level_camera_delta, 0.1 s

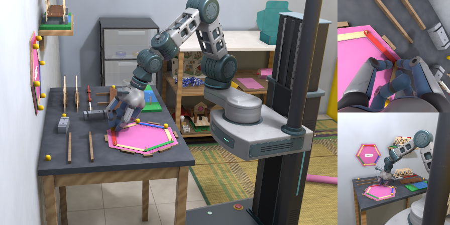R -157 633 1416, -41 91 -11, -25 1 97, 18, tips 0 -18 157, 22 0 158, 0 20 157, 24 0 98. Camera 1442, 2 38 93, 100 -4 0

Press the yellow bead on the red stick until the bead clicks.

R502509501501500498501t500500500i491500499m500500500r500500500
